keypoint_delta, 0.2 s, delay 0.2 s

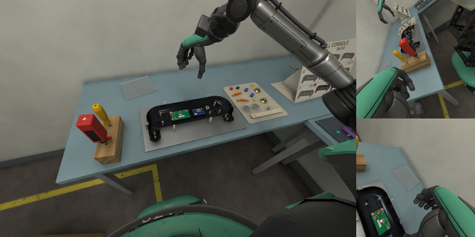R 50 244 409, 2 100 3, -72 -1 69, 66, tips 15 6 124, 21 87 125, 4 88 125, -12 88 122, -28 90 109. L -522 294 96, 0 100 -1, -87 0 -49, 16, tips 17 -25 107, 17 -68 108, 6 -43 74, -10 -41 66, -21 -39 59. Base. Head -15 47. Camera 516, 2 79 62, 100 -2 0

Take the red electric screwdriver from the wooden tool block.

R417500444517501524483499493t500500500i500499500m500500500r500500500l500501500 L500500500504499502496499498t500500500i500500500m500500500r500500500l500500500 B500500500
